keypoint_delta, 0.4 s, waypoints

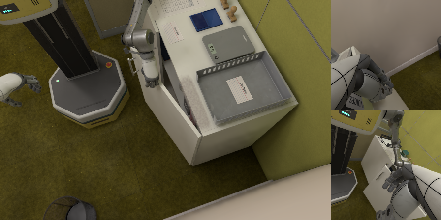R -512 765 369, 0 100 0, 54 0 84, 53, tips 13 17 134, 25 85 135, 6 86 135, -11 86 132. L -127 1097 578, -10 99 -5, -35 1 94, 0, tips 18 -47 133, 26 -55 136, 6 -52 134, -11 -53 130. Camera 1867, -4 93 37, 100 4 0

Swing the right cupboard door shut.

R500500500498500496503500504t499500500i500500500m500500500r500500500 L544500539503501504501501503t500501499i500502499m501499500r500498501
